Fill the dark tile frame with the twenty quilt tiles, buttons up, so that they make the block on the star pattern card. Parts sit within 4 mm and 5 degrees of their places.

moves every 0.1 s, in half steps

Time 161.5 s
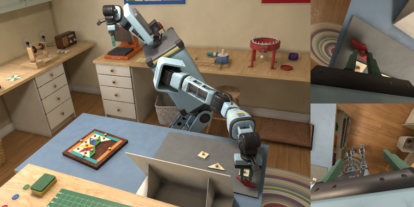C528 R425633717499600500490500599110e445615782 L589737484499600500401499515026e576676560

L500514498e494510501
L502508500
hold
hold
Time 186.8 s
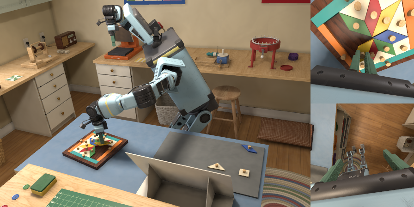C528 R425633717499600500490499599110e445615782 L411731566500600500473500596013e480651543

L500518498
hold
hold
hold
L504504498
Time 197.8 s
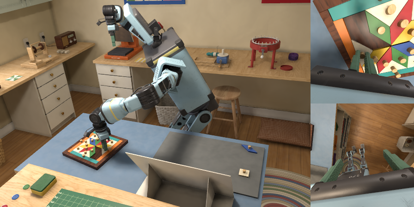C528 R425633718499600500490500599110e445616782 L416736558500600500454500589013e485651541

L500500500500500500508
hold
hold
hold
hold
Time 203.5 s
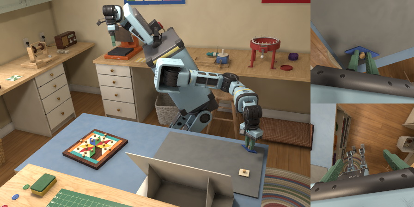C528 R425633717499600500490500599110e445615782 L611739542500600500449500586014e599677618

hold
hold
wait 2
L500480500
L496460500
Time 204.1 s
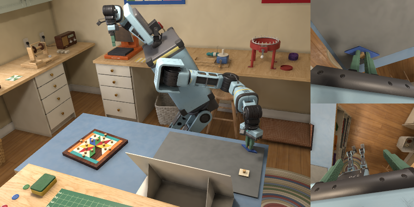C528 R425633717499600500490499599110e445616782 L611737542499600500449500586013e599676618

L474448499e504480504
L448448500500502500500e503482506
L420464499e502490504
L400488497e499506492
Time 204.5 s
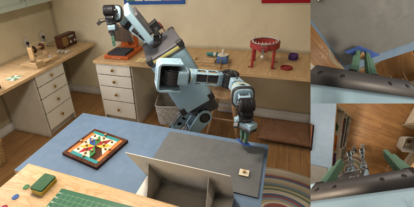C528 R425633718499600500490500599110e445615782 L600727542500600500450500587013e600672619

L390500498502502502500
L392500498
L390500498500502502500
L390500498e496514463
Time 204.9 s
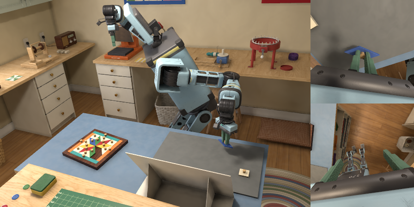C528 R425633717499600500490499599110e445615782 L579727541500600500451500587013e600674614

L390500498500502500500e493516451
L390498498500504500500e491516441
L390498498
L390500498
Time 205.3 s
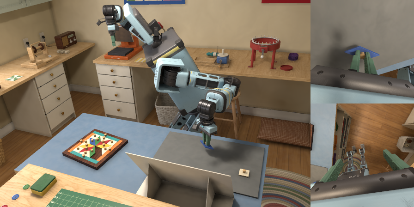C528 R425633717499600500490499599110e445615782 L551726541500600500453500588013e598677602

L389500500502502502500
L391500502
L389498504500502500500
L391498504
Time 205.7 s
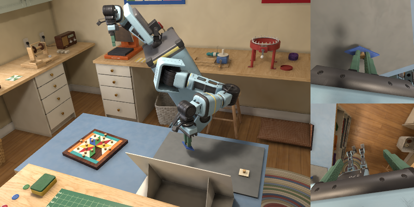C528 R425633717499600500490499599110e445615782 L530726541500600501454499589013e591679583

L391498504500502502500
L391498506500502502500
L390500508
L392500510500502500500
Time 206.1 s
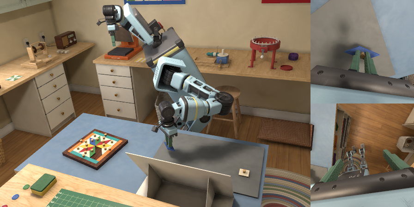C528 R425633717499600500490499599110e445615782 L502726542500600500455500589013e576680562

L390498512
L390498512500502502500
L392498512500502502500
L392498514
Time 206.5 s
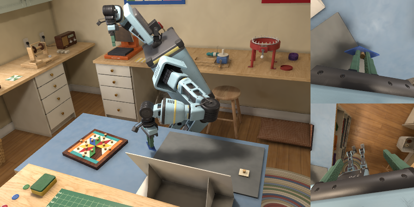C528 R425633717499600500490499599110e445615782 L478725545500600500456500590013e555677545

L392498516500502502500
L392500516500504502500
L391500518
L393498518
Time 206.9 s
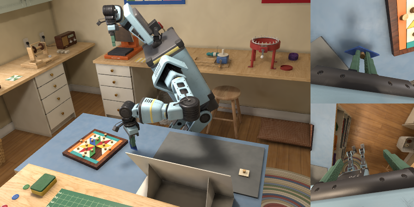C528 R425633717499600500490499599110e445615782 L454725549500600500458500591013e530666535

L391498518502502500500
L389498518e379442501
L389500518500502502500e382454513
L393500520500502502500e389466522
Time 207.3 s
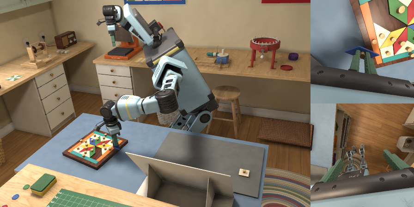C528 R425633718499600501490499599110e445616782 L430724552500600500459500591013e503654535

L393498520e392472530
L399502517500502502500e399484535
L420518513
L447536508
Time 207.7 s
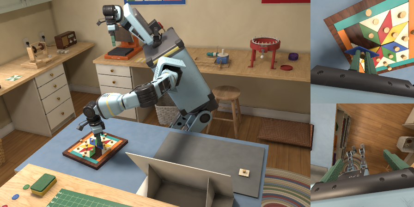C528 R425633718499600500490499599110e445615782 L410725556500600500460500592013e481650543

L475540503
L494532499
L500518498
L502506500500502500500
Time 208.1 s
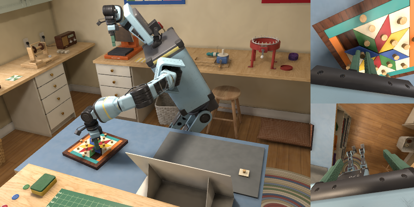C528 R425633717499600500490499599110e445616782 L405732557499600500460500592013e477652545

hold
hold
L502504498
L504510496
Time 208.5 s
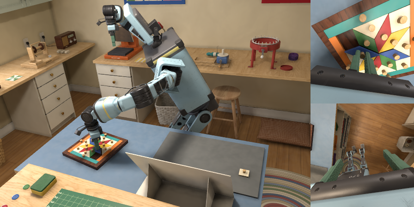C528 R425633717499600500490500599110e445616782 L405733557499600500461500592013e477652545

L504514496
L502512500
L502510502
L502508504
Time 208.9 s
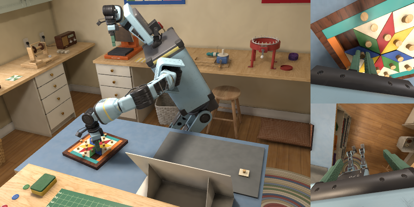C528 R425633717499600500490500599110e445616782 L406735557499600500461500592013e477653544

L502504504
L502502502500500500510
L500500500500500500508
hold
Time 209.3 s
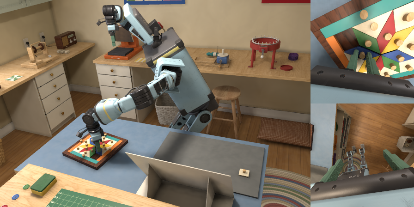C528 R425633717499600500490500599110e445616782 L406736557499600500461500592023e477653544

hold
hold
hold
L500480500
L506462497
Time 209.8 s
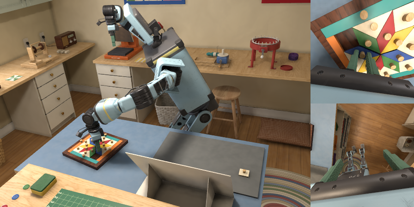C528 R425633717499600500490500599110e445616782 L406734557499600500461500592021e477652544

L531460489500498500500
L563468481500498500505e570500468
L584480473e591514464
L596494468
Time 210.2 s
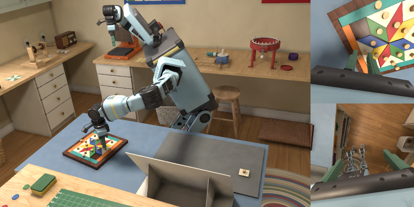C528 R425633718499600500490500599110e445616782 L418727553499600500460500592026e491652538

L600500467
L600502469
L604502469500498498500
L602500467
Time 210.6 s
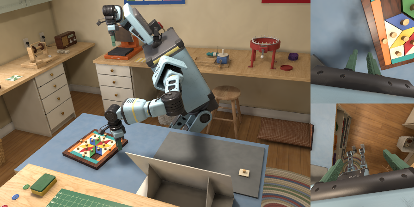C528 R425633717499600500490500599110e445616782 L441728546499600500459500591026e516660534

L600500467
L600500467e608554520
L602502467500498498500e603550530
L602502467e600546537
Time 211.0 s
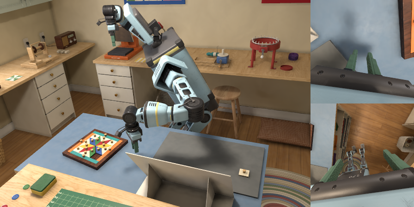C528 R425633717499600500490500599110e445615782 L464728539499600500458500591026e541672538

L600500467e596536543
L600500467e589530548
L602500467500498500500e583524553
L602502467e578518557
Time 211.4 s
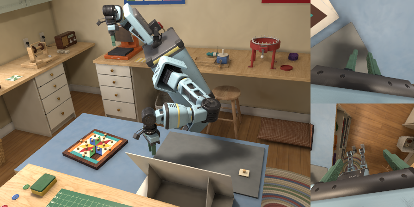C528 R425633717499600500490500599110e445615782 L486728532499600500458499591026e561679549

L600502467e570510556
L600500467
L602500467
L602502467500498498500
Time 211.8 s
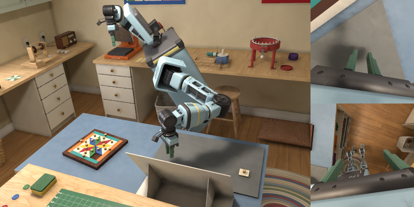C528 R425633717499600500490500599110e445615782 L508728525499600500457499590026e576681562

L602502467
L602500467
L600500467
L602502467498498500500
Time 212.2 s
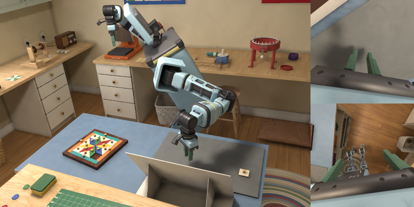C528 R425633717499600500490500599110e445615782 L528728518499600501457499590026e585680572

L602502467
L600500467
L600500467500498498500
L600500467
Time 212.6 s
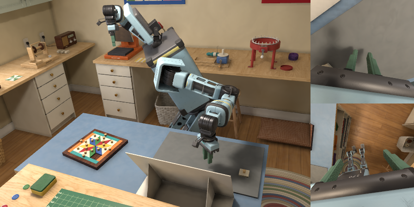C528 R425633718499600500490500599110e445615782 L551729511499600500456499590026e589677578

L602500467
L602500467e502494500
L600500469500498500500e498496496
L594502470e495494489
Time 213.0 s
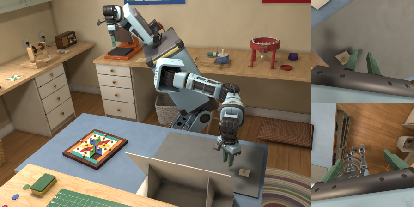C528 R425633718499600500490500599110e445616782 L573729504499600501455499589026e590675579

L582504473
L565510477
L538518486
L517522492
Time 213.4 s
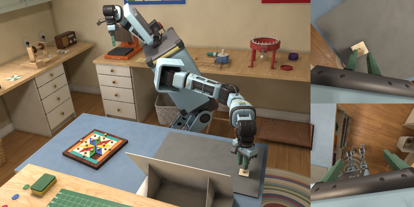C528 R425633717499600500490500599110e445616782 L590731499499600501455499589026e588674575

L504516496
hold
hold
hold
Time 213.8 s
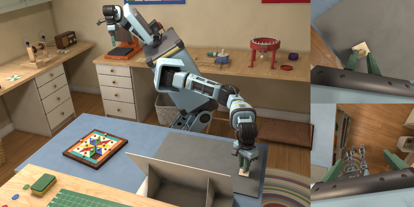C528 R425633718499600500490500599110e445616782 L591733498499600501455499589026e588675575

L504508498
L506518499
L504522498
L500522498
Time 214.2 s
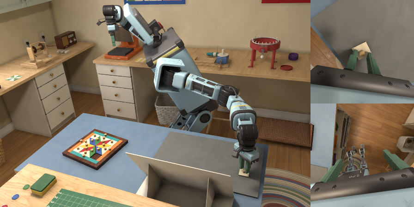C528 R425633717499600500490500599110e445616782 L592736498499600501455499589026e587676575

L500514500
L500508500
hold
hold
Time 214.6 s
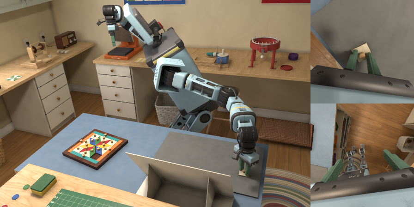C528 R425633717499600500490500599110e445616782 L592739498499600501455499589026e587677574

L500500500500500500474
hold
hold
hold
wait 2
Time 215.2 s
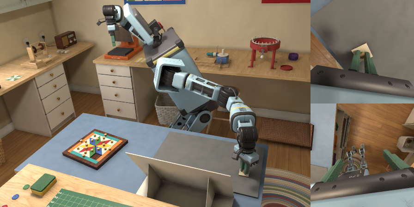C528 R425633717499600500490500599110e445616782 L592739498499600501455499589013e587677574

L500480500
L496458502
L475446507e511484511
L450446513500502500500
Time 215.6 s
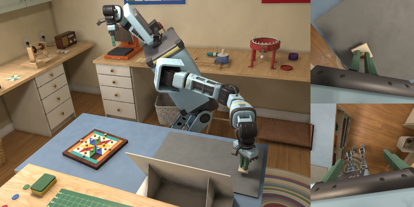C528 R425633717499600500490499599110e445616782 L590731499499600500455500589013e588674576

L423468520
L403490525500502500500
L394498526
L392500526502504502500e494518497
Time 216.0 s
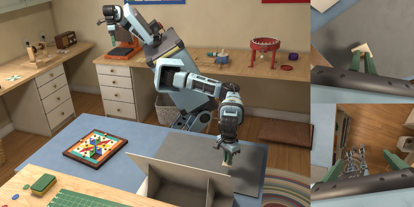C528 R425633717499600500490499599110e445616782 L570726504500600500456501590013e590673578

L390500526
L394500526
L394500526500502500500
L392500528500504500500
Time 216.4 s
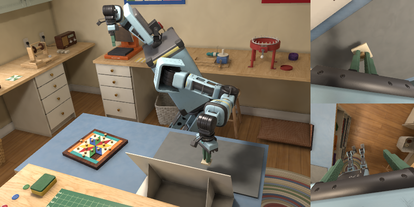C528 R425633717499600500490499599110e445615782 L546726509500600500458500591013e587676574

L392498528
L394498526502504502500
L394500526
L392500526500502500500
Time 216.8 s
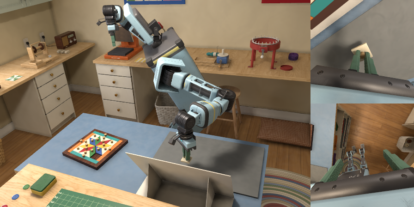C528 R425633717499600500490499599110e445615782 L523726515500600500460500592013e581677566

L392498526500502500500
L394498526500504502500
L394500526
L394498526500502500500
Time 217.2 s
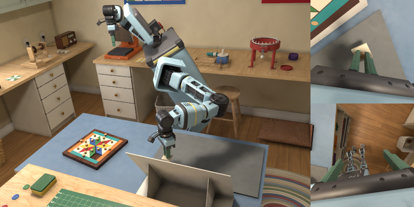C528 R425633717499600500490499599110e445615782 L499726521499600500462500593013e569677554

L394498526500504500500
L394498526
L394498526502502502500
L392498526
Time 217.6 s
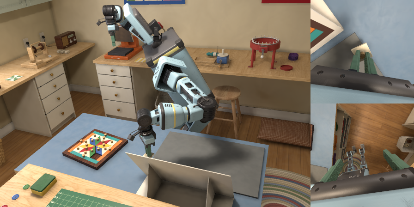C528 R425633717499600500490499599110e445615782 L475725527500600500464500593013e551673542

L392500526500504500500
L394500526
L394498526500502502500
L394498526500504502500
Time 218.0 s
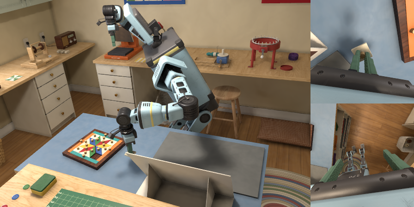C528 R425633717499600500490499599110e445615782 L452725533500600500466500594013e529665535

L394498526
L394498526500502500500
L394498526500502500500e388464510
L396500527500504502500e393476518
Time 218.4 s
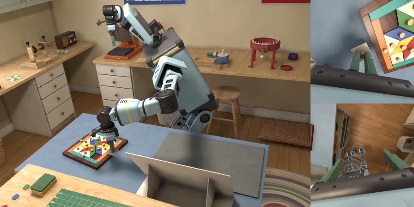C528 R425633717499600500490499599110e445616782 L428724539500600500468500595013e503655535

L396500527e394480526
L401500525500502502500e400484533
Re498502500 L425518520500502500500e422500532
L448536512
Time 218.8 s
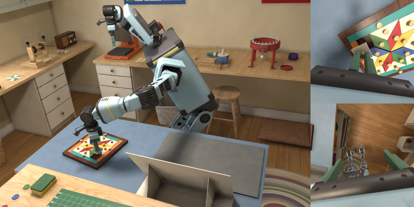C528 R425633718499600500490499599110e445616782 L407726544500600500470500595013e482652542

L473538505
L496532500
L502518498
hold
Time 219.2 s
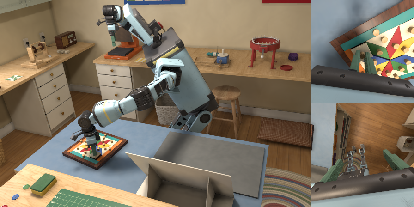C528 R425633717499600500490499599110e445616782 L404732545500600500470500595013e478654544

hold
L502504500
L506508499
L504512498
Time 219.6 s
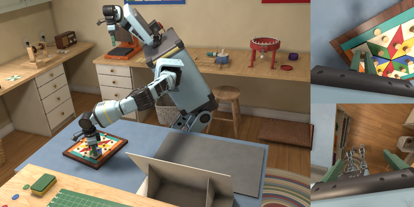C528 R425633717499600500490500599110e445616782 L405734545500600500470500595013e478655544

L502512498
L500512500e496496504
L500508500e496492504
L500504500e494492503
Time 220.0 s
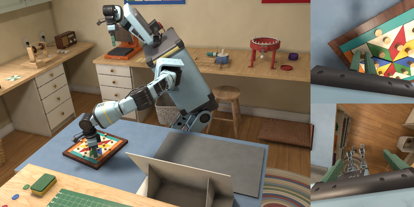C528 R425633717499600500490500599110e445616782 L405736544500600500470500595013e477654544

L502504500500500500510e496496502
L500500500500502502508e500494500
hold
L500498500500500500500
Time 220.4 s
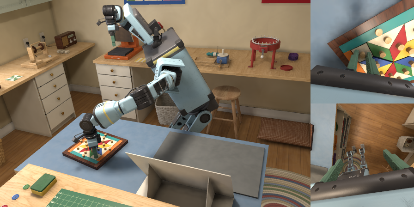C528 R425633717499600500490500599110e445616782 L405736544499600500471500596021e477653544

hold
hold
hold
L500484500
L500462500
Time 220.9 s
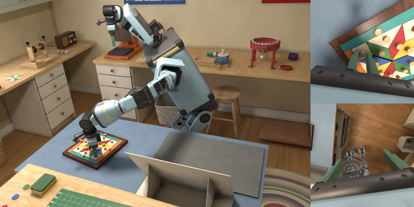C528 R425633717499600500490500599110e445616782 L405735544499600500471500596021e477652544

L504442498
L516432498500500500519
L547442497
L579458495
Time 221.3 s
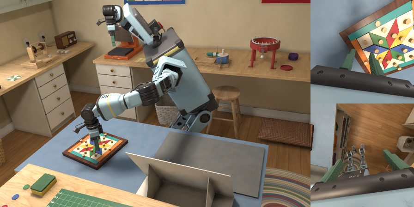C528 R425633718499600500490500599110e445616782 L412720544499600500471500596040e485647541

L595472493e597516464
L597480493e604534469
L597484493
L599484493
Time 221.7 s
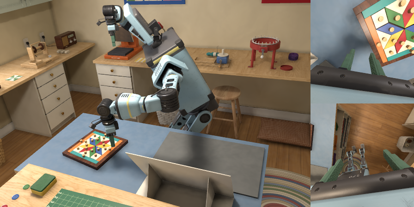C528 R425633717499600500490500599110e445616782 L434716543499600500471499596040e508653534

L599482493
L599482493
L597484493
L591486494
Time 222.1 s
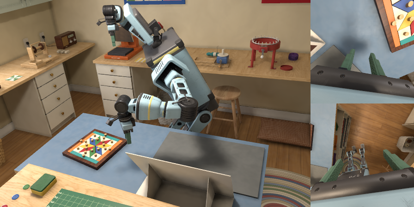C528 R425633717499600500490500599110e445616782 L455712541498600500471499596040e530668535

L577488495e562544519
L565488495
L547492495
L530494497e527506509
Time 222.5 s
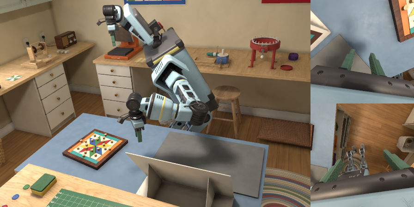C528 R425633718499600500490500599110e445616782 L468710540499600500471499596040e542677539

L516498498e514496504
L506500499e502502502
Le500500500
hold
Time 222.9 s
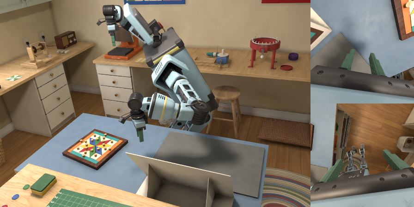C528 R425633717499600500490500599110e445616782 L469710540499600501471499596040e544677540

hold
hold
hold
hold
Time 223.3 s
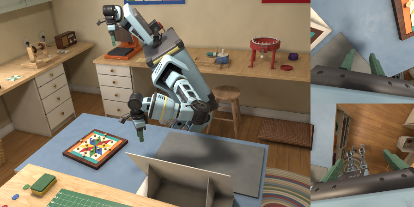C528 R425633717499600500490500599110e445616782 L469710540499600501471499596040e544676540

hold
hold
hold
hold
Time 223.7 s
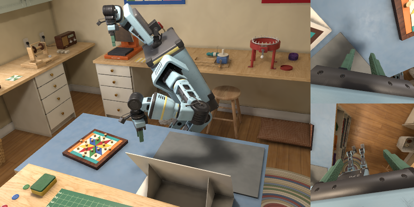C528 R425633717499600500490500599110e445616782 L469710540499600501471499596040e544676540

done
